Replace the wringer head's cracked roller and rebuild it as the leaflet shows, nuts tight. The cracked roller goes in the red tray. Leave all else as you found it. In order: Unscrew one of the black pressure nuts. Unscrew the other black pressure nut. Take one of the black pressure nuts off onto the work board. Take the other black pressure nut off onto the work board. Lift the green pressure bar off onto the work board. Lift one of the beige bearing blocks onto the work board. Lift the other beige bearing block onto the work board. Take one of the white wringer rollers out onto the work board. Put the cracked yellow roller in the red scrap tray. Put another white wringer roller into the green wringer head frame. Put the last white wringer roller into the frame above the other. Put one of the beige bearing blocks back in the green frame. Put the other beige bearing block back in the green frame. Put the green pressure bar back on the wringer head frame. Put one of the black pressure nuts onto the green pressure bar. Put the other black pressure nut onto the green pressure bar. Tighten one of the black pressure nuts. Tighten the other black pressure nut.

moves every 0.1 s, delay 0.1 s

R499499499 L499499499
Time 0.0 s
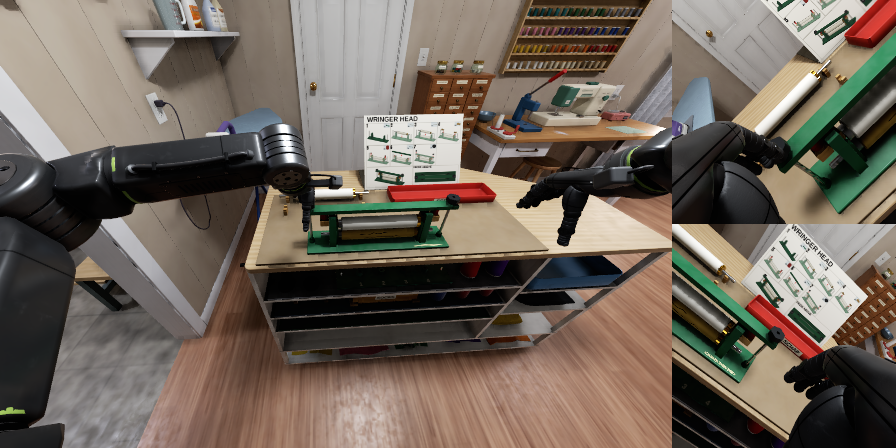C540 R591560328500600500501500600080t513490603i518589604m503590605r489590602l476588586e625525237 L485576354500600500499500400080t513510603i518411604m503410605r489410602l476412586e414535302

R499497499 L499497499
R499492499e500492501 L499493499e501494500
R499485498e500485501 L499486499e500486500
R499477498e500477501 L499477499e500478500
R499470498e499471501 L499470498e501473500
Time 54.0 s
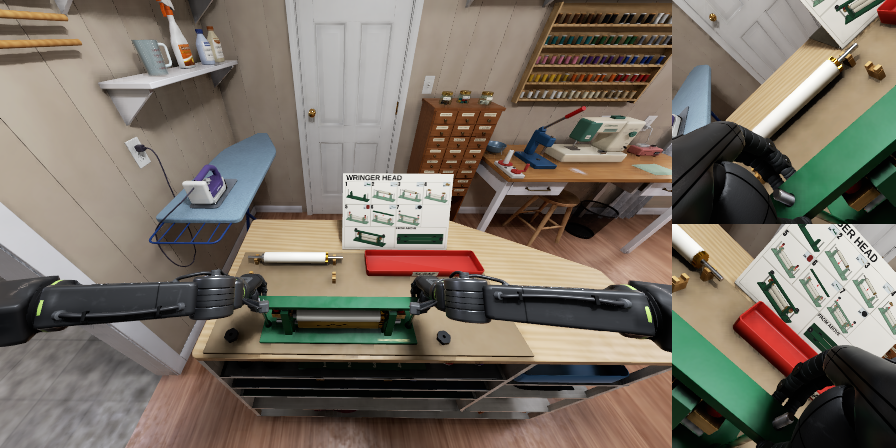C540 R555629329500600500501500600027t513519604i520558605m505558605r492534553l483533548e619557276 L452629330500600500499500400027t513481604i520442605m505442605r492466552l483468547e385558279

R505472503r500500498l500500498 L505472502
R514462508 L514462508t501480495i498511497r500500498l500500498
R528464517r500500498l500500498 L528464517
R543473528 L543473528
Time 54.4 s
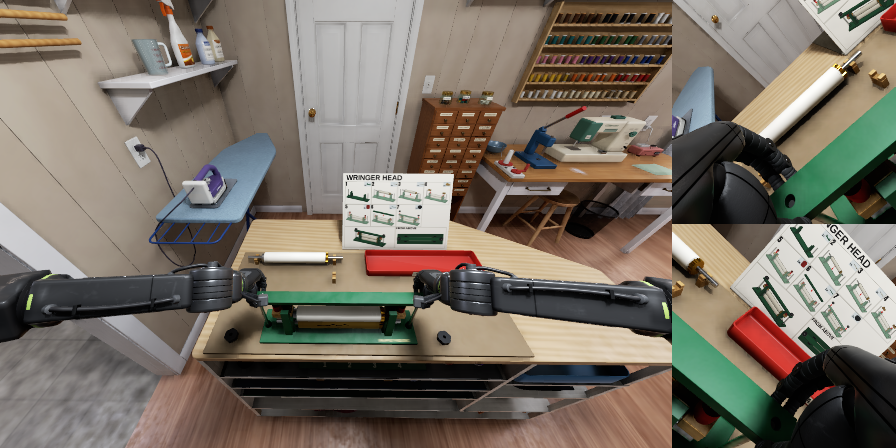C540 R555624329500600500501500600027t514518604i520558605m505558605r492534550l483533546e621554273 L452624331500600500499500400027t513482604i520442605m506442605r492466551l482467546e386556279

R554488535 L554487535500500501500t504478494m499509497r500499498l500499499e545493550
R559497538500500500500t499522494r500501498l500501499 L558495538e553498551
R557505537 L557505537e556501546
R553515534e500501499 L553516534
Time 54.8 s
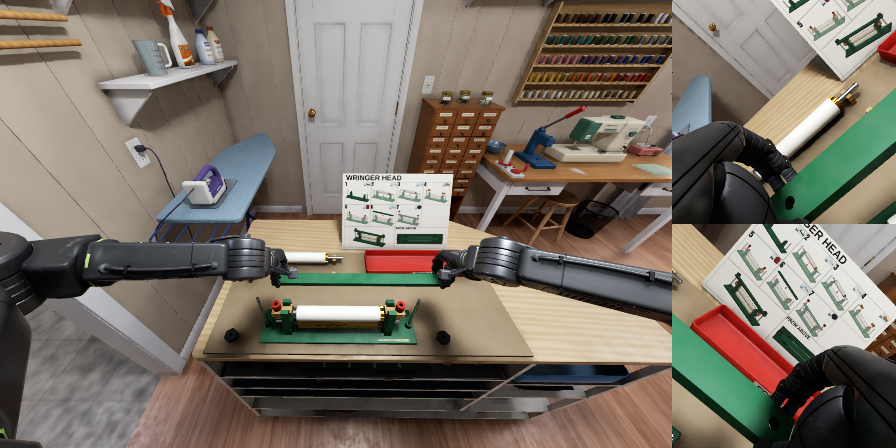C540 R571616340499600499501501600027t515518604i520557605m505557605r492534548l482533544e624552266 L468616341500600499499499400027t512482604i520443605m505443605r492466548l482467544e398553293

R547529529 L547530530
R539544524t499522494r499501499l500501500 L539543525
R529556518 L529555519
R519563512 L519563512e531538508
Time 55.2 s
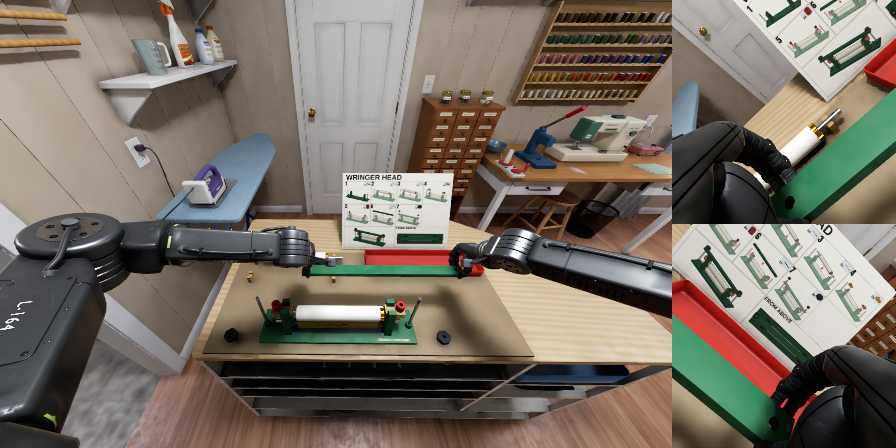C540 R585622350499600499501501600027t514518604i520557605m505557605r492535547l482534543e623553267 L483622351499600499499499400027t512482604i520443605m505443605r492466548l482466544e415557304

R510565505 L510566506e525538503
R503563501 L503564501e520538499
R500556498 L500556499e517535497
R498545497t498521494r500501500l500501499 L498545498e513528496
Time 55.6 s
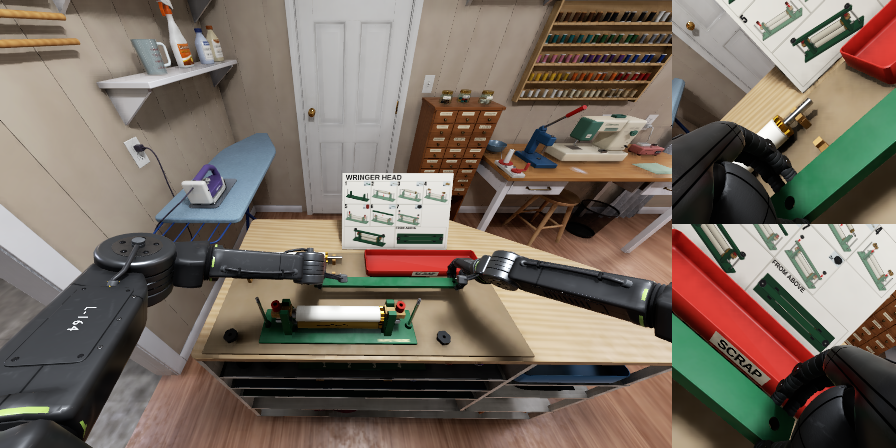C540 R592645355499600500501500600027t514518604i520557605m505557605r491536547l482534543e619560273 L490645356500600499499499400027t512482604i520443605m505443605r492466548l482466544e424569306

R498533497 L498533498e510520497
R498522497 L498522498t505478494r500499499l500499499
R498513498 L498514498
hold
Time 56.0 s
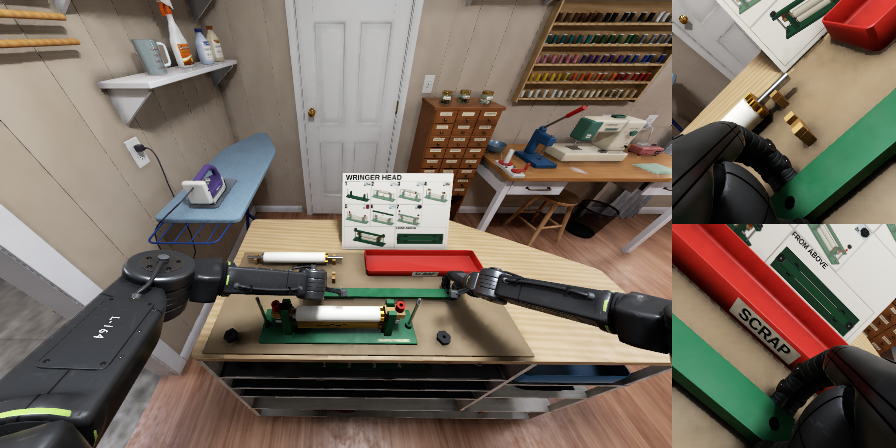C540 R593658355499600500501500600027t514518604i520557605m505557605r491536547l481535542e616567276 L490658356500600499499499400027t512482604i520443605m505443605r492465548l482466543e428577305

R498501498
hold
hold
Rt498516496i499493498m500493497 Lt504483496i499508498m499507498
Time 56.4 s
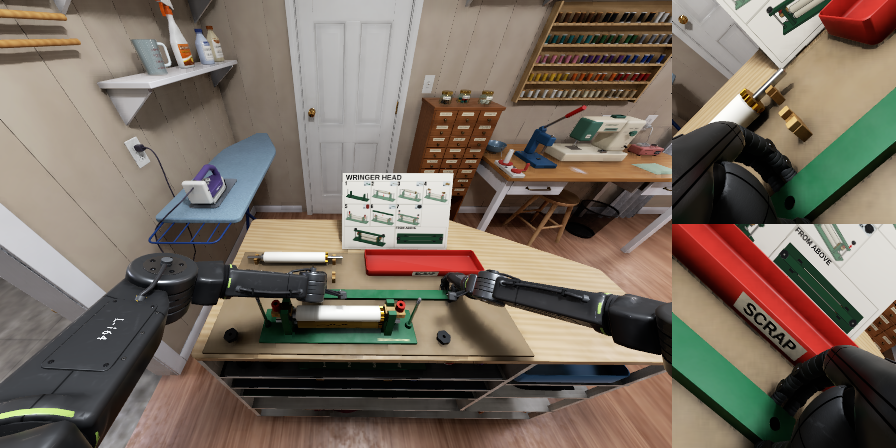C540 R592659355500600500501500600026t513518604i520557605m505557605r491536547l481535542e616569277 L490659356500600500499500400027t512482604i520443605m505443605r492465547l482465543e428578305

Rt499506499i500498499m500498499 Lt501494499i500503499m500502499
Rt500499500i500501500m500501500 Lt500501500i500499500m500499500
R499497499t500499500i500501500 L499497499t500501500i500499500m500499500
R499485499t500498500i500501500m500501500 L499488499t500501500i500498500m500498500
R499470499t500498500i500502500m500502500 L499477499t500502500i500498500m500498500
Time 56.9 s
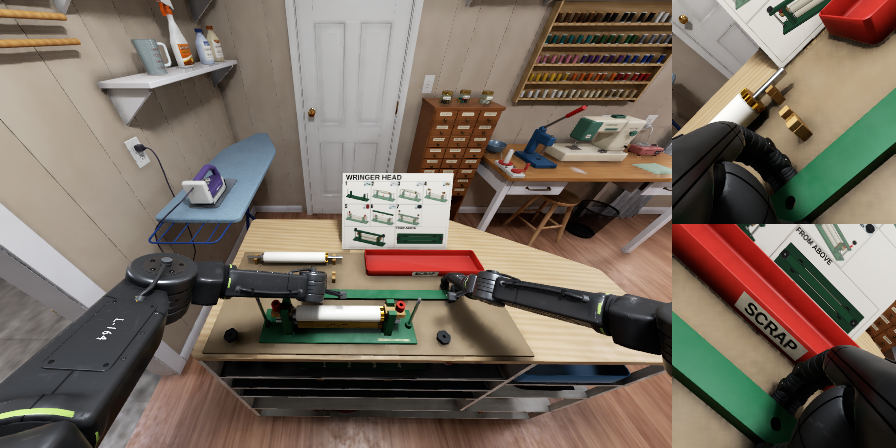C540 R592659355500600500501500600030t513516605i520559605m505559605r491536547l481535542e616569277 L490659356500600500499500400030t512484604i520441605m505441605r492465547l482465543e428578305

R499452499t500495500i500506500m500506500r500499501l500499501e510473492 L499462499t500505500i500494500m500494500r500500501l500500501
R499441498t500491500i500511500m500511500r500500503l501498502e512469488 L499450499t501509500i500489500m500489500r500502503l501502502
R499433498t499490500i500512500m500512500r500499504l500499503e512466487 L499443499t501510500i500488500m500488500r500501505l500501504
R498431498r500497504l500500504 L499441499i500491500
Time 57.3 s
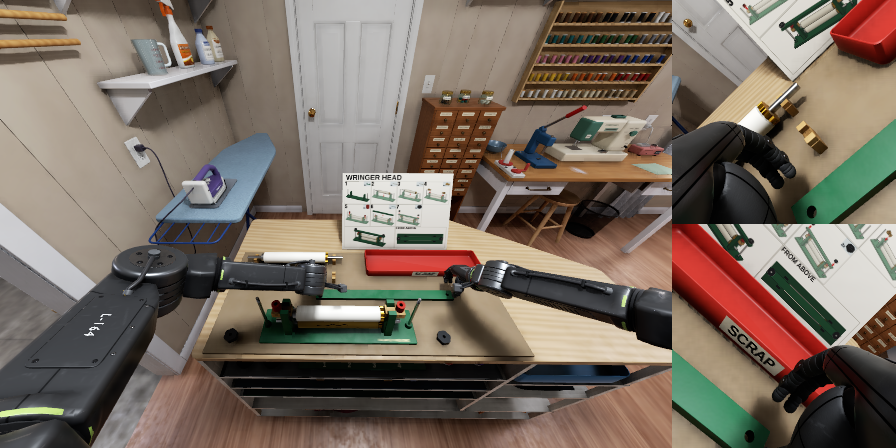C540 R592647355500600500501500600042t513511605i520566605m505566605r491536548l482534543e619562274 L490650356500600500499500400042t512489605i520435605m505435605r492465548l482466544e425573306

R491432495499500498500r500498504l500499504 L498440498t500503500m500496500r500500502l500500502e488466502
R481436490499500496500t500499500m500502500r500499503l500500503 L496440496500500501500r500500502l500500502e489463501
R466449482499500493500 L488445488500500504500l500500502e486463498
R453464475500500491500r500500502l501500501 L480452480500500508500r500500502
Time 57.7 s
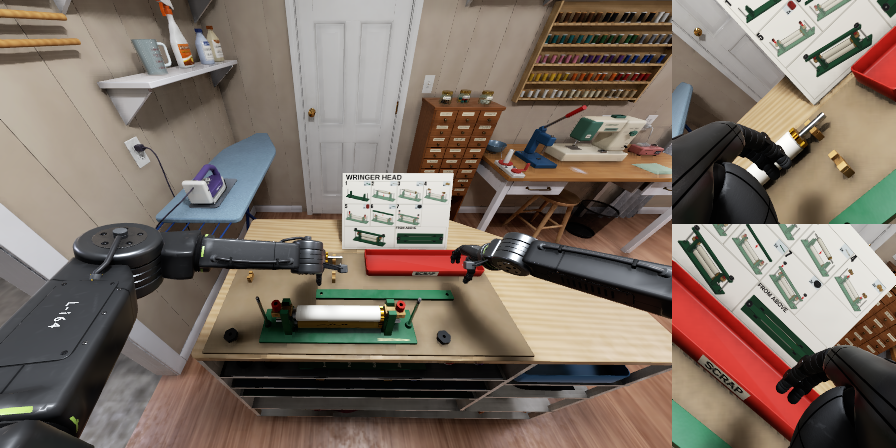C540 R590625354501600500501500600057t512504605i520574605m505574605r492533553l481533548e623552268 L489630356500600500499500400057t513496605i520426605m505426605r492466552l482467547e421561307

R442480470500500489500 L471465471499500511500l500500501e487450494
R437490468500500487500 L464479465499500514500r500500502l501500502e491444493
R436496467500500487500l500499501 L459490461499500515500e496444492
R435499466500500487500 L457496459499500516500e496454490
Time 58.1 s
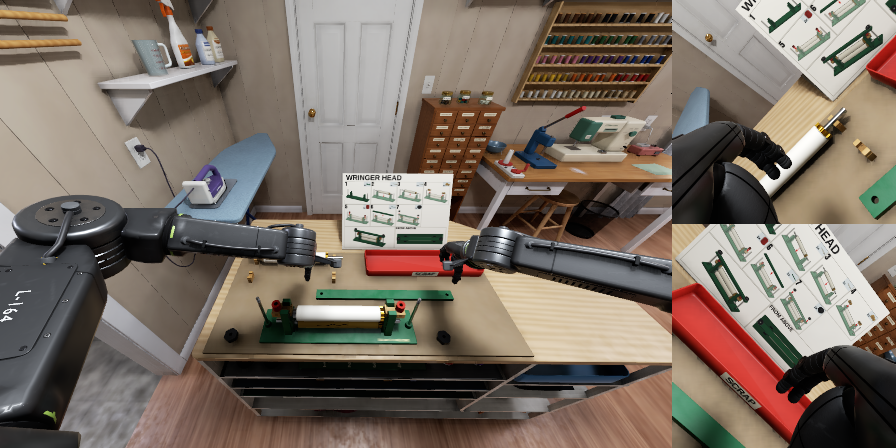C540 R575616345513599500502500600057t513504605i520574605m505574605r492533555l482533549e621549272 L482617348490599501498501400057t512496605i520426605m505426605r492466555l482467549e416547305

R434500466500500487500e456487554 L457501459499499516500e501461492
R436503467499499488500e440471560 L459507461500499516500e505468494
R447514472499499489500e434468556 L468518469500499513500e512481501
R461527478499500492500e436477547 L478529480499500509500e513500506
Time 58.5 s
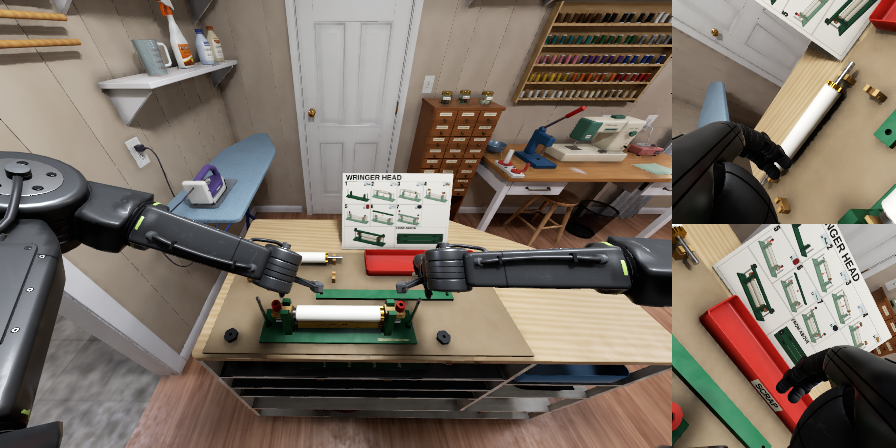C540 R554616334527596500501500600057t513504605i520574605m505574605r492533555l482532550e609546288 L468617335473596501499501400057t512496605i520426605m505426605r492466556l482467550e415533302

R478533487500500495500e449490533 L489532489e513512509
R490531494e465497521 L496528495e509516509
R497520497e480499511 L500517498
R500509498500500500500
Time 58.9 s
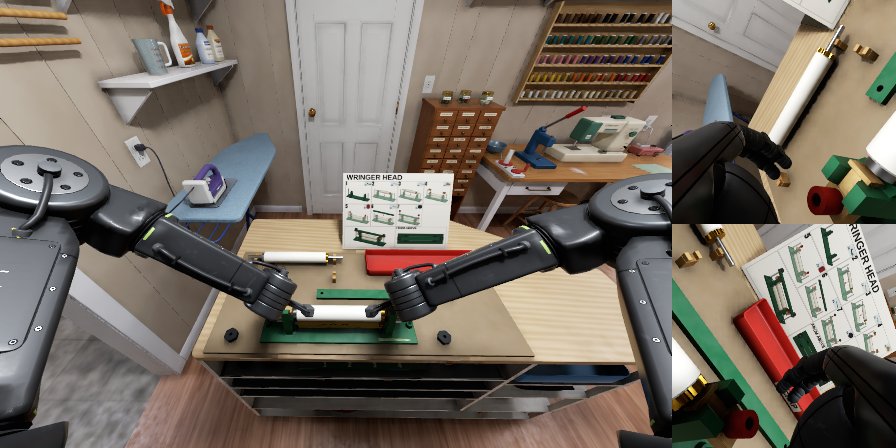C540 R545626329534594500501500600057t513504605i520574605m505574605r492533555l482532550e591540300 L462626330466594500499500400057t512496605i520426605m505426605r492466556l482467550e420534304

R500502498 L500502498
hold
hold
hold
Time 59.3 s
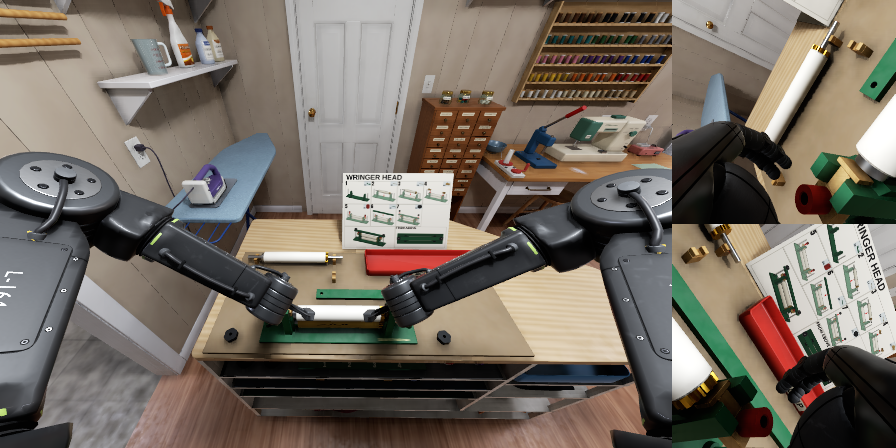C540 R544628329534594500501500600057t513504605i520574605m505574605r492533555l482532550e589539302 L462628330466594500499500400057t512496605i520426605m505426605r492466556l482467550e420536305

hold
R500507499t500502500i500497500m500497500 L500507499t500498500i500503500m500503500
R500513499t500505500i500495500m500495500 L500514499t500495500i500505500m500505500
R500519500i500495500m500495500 L500519499i500505500m500505500
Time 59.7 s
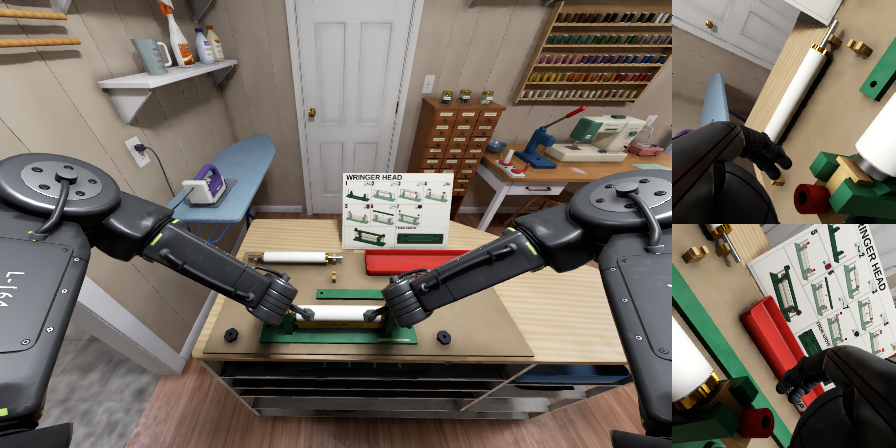C540 R544628329534594500501500600056t513505605i520573605m505574605r492533555l482532550e589540302 L462628330466594500499500400056t512495605i520426605m505427605r492466556l482467550e420536305

R500520500t500504500i500495500m500495500 L500520499t500496500i500505500m500505500
R500517500t500504500i500495500m500495500 L500517499t500496500i500505500m500505500
R500514499t500504500i500495500m500495500 L500514498t500496500i500505500m500505500e507510504
R500510498t500504500i500495500m500495500 L500510499501500500500t500496500i500505500m500505500
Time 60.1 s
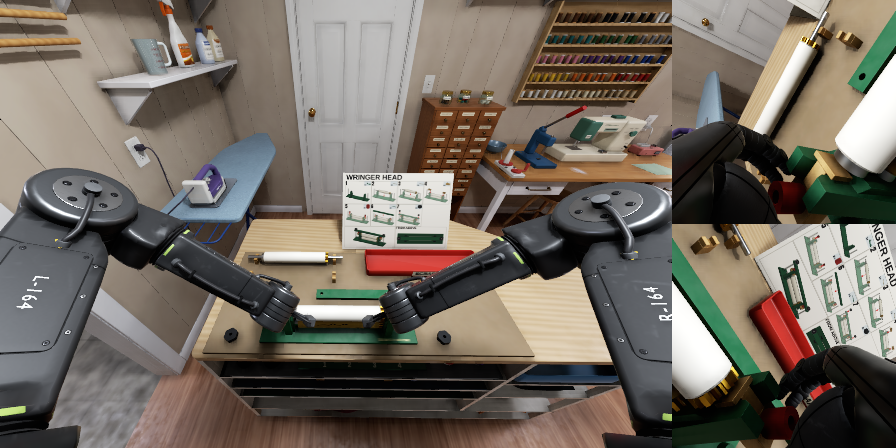C540 R545635329534594499501500600042t513511605i520565605m505566605r492533555l482532550e588545303 L462635330465594500499499400042t513489605i520434605m505435605r492466556l482467550e421541306

R500507498t500504500i500495500m500495500 L500508498t500496500i500505500m500505500
R500504499t500504500i500495500m500495500 L500505499t500496500i500505500m500505500
Rt500504500i500495500m500495500 Lt500495500i500505500m500505500
Rt500505500i500495500m500495500 Lt500495500i500505500m500505500
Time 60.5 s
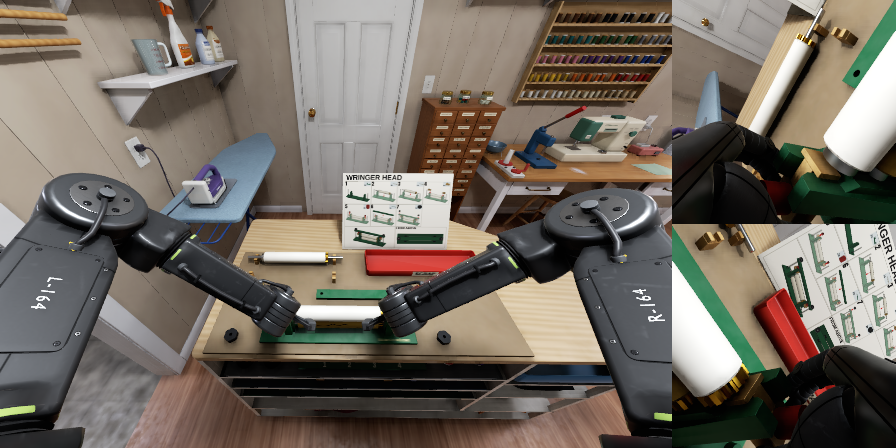C540 R545638329534594500501500600032t513515605i520559605m505560605r492533555l482532550e587547304 L462638330465594500499500400031t513485605i520440605m505441605r492466556l482467550e423544307

Rt499500500i499500500m500495500 Lt500499500i500501500m501500500
R500500498t500506499i499497499m500498499 Lt501490498i499505499m500504499r500500499l500500499
Rt501517496i499492498m500494497r500501498l501501498 Lt502479494i498510497m499509496r500500497l500500498
Rt502526492i499487496m500489495r500500497 Lt502473491i498513496m499513495
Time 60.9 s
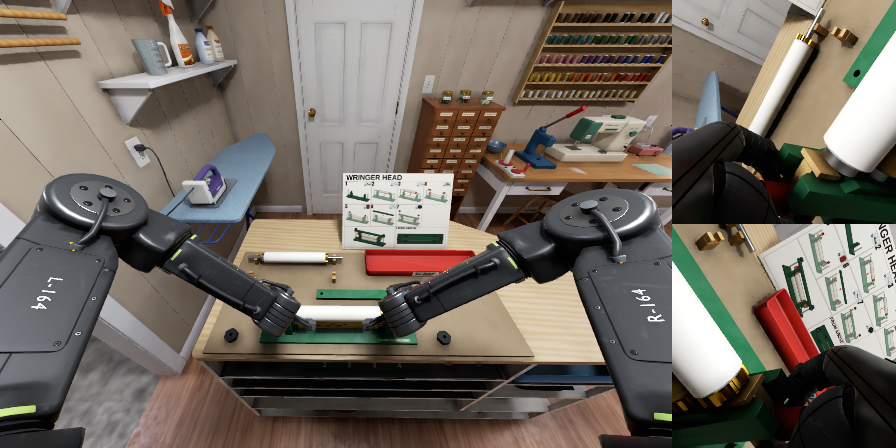C540 R545638329534594500501500600029t513516605i520558605m505558606r492533555l482532550e587547304 L462638330465594500499500400029t513483605i520441606m506442605r492466555l482467550e423544307

Rt503526492i499486496m500488495l501500498 Lt502475492i499513496r500500498l500500498
Rt503526492i498485496m499486495r500500498l500500498 Lt502474492i499515496m500514495r500500498l500500498
Rr500500498l500500498 Lt502482495i499511497m500510496r500500498
Rr500500498l500500498 Lr500500498l501500498
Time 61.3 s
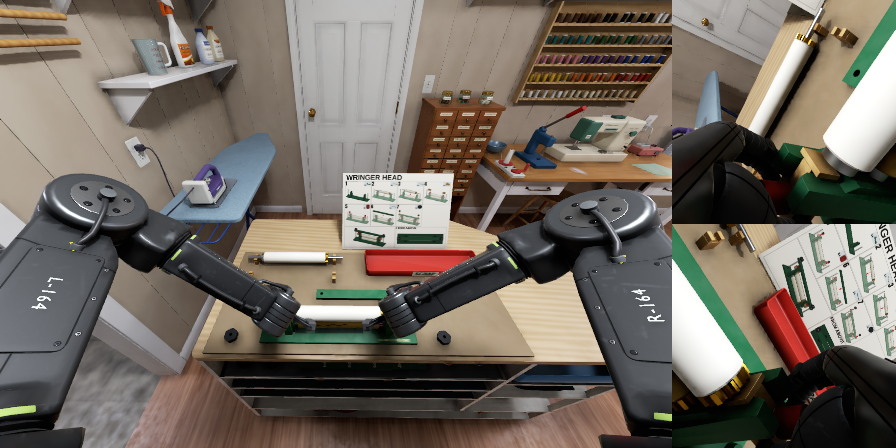C540 R545638329534594500501500600026t513518604i520557605m505557605r492534552l482533547e587547304 L462638330465594500499500400026t513482604i520442605m506443605r492466552l482467547e423544307

Rt502527491r500500498l500500498 Li499510498m499510497r499500498
L501499498r499500498l500500498
Rr500501498l500501498
Lr500499498l500500498
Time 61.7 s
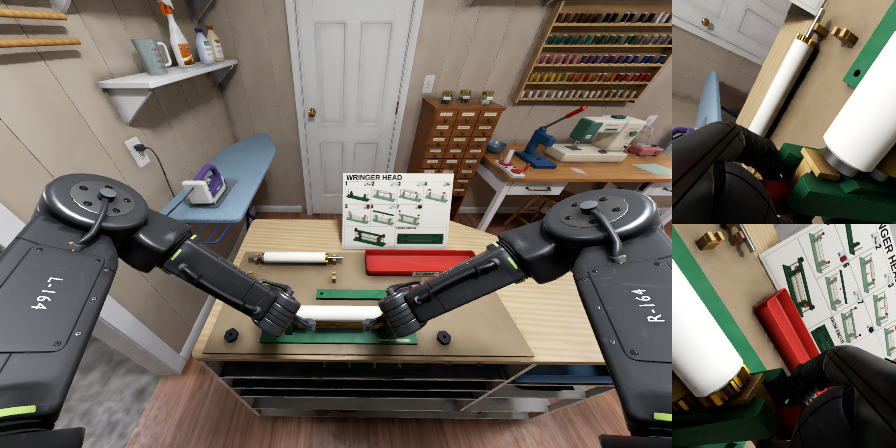C540 R545638329534594500501500600026t513518604i519557605m505557605r492533550l482533545e587547304 L462638330465594500499500400027t513482604i520442606m506443605r492466550l482467545e423544307

Lt502479494i498512497m499511496l500499498
Lt502476493i498513496m499512495
Rr500501499l500501499 Lt502473491i498514495m499514494r500499499
Ll500499500
R500495499 L500495498i499514496m500513495r500499499
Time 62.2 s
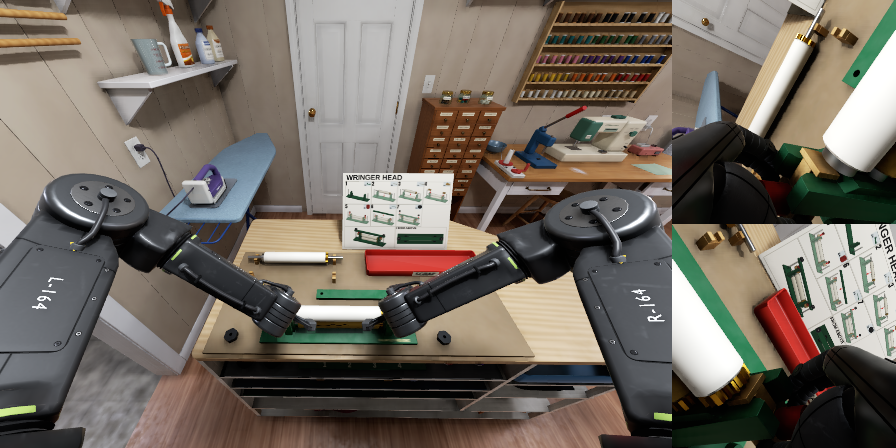C540 R545638329534594500501500600026t513518604i519557605m505557605r492535548l482535543e587547303 L462638330466594500499500400026t513482604i519442605m505443605r492465547l482466543e423544307

R500489499 L500488498
R500480499r499501499e503485497 L500480498
R500473498e505481495 L501473498
R500463499e505473493 L500463498t502477493i498512496m499512495
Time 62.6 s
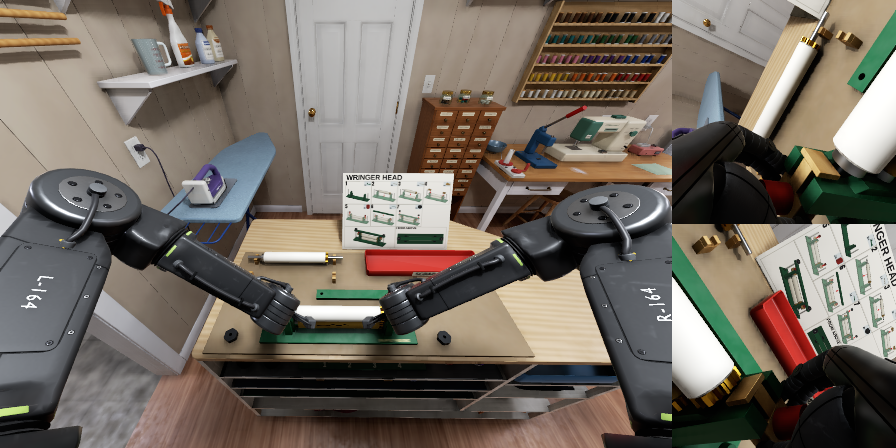C540 R545634329534594500501500600026t513518604i519557605m505557605r491536547l482535543e588545303 L462635330466594500499500400026t513481604i520442605m506443605r492464547l482465543e422542306

R501452499e509464488 L500451499t501481495i498511497m499511496
R511449502e515459481 L490448502t502481495i499510497m499510496
R527456505e526465473 L474455506t502478494i499511497m500511496
R544470510e540477465 L457469511t502476493i499512497m500512496
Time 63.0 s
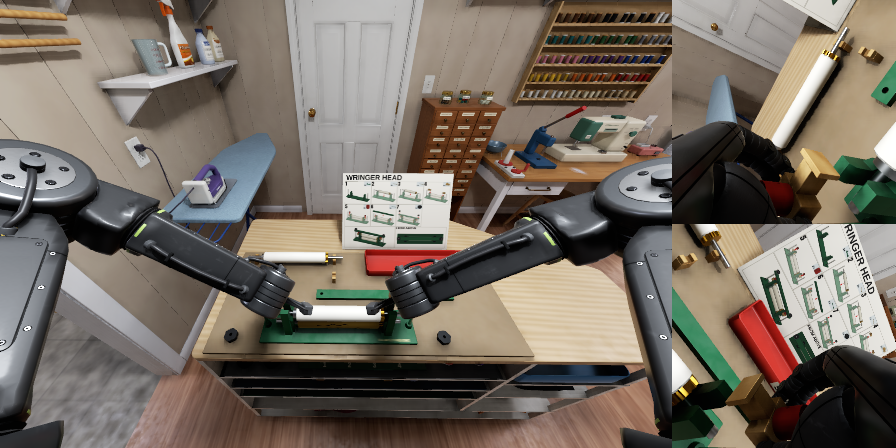C540 R545622329534594500501500600026t513518604i519557605m505557605r491536547l481535543e591535300 L462622330466594501499500400027t513482604i520442605m505443605r492464547l482465543e418532302

R556485513 L445485514t502473491i498513496m499513495e448497464
R562496515e552513458 L439496516e441518461
R564503515e554530455 L436503517500500500500e439534457
R563511514e551542455 L437511517t503473491e445543457
